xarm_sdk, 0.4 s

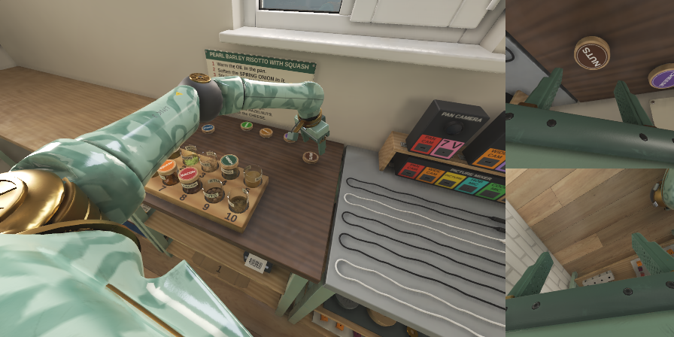R 29 -605 729, 0 -1 -100, -1 100 -1, 110. L 705 230 895, 36 -14 -92, 36 93 0, 72. Base. Head 40 45. Camera 155 52 1311, 54 45 -71, 64 -77 0
right.set_servo_cartesian([28.7, -605.0, 728.6, -179.5, 0.2, -179.4])
right.set_gripper_position(850)
left.set_servo_cartesian([704.5, 229.9, 894.8, 180.0, 22.7, 158.9])
left.set_gripper_position(560)
base.move(0.0, 0.0, 0.0)
head.move(40.1, 45.1)

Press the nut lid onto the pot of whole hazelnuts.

right.set_servo_cartesian([28.7, -605.1, 728.4, -179.5, 0.2, -179.4])
left.set_servo_cartesian([705.2, 230.1, 881.5, 179.9, 22.8, 159.4])
base.move(0.0, 0.1, 0.0)
